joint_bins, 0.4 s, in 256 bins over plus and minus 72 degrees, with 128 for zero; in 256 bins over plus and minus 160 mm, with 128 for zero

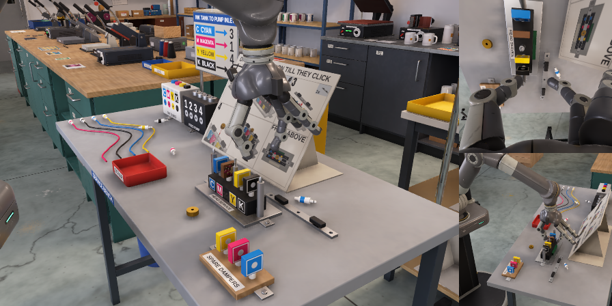R joints -16 30 6 85 -24 73 -21, 636 217 1028, 5 2 -100, 91 41 6, 48, tips 0 -37 176, 30 124 157, 0 34 178, -30 124 157. Torso joints 734. Camera 463 -561 1332, 12 92 -37, 99 -14 -2

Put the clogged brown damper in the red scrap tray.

118 122 130 140 129 120 144 80 128 128 128 128 128 128 128 128 128 128 128 128 128
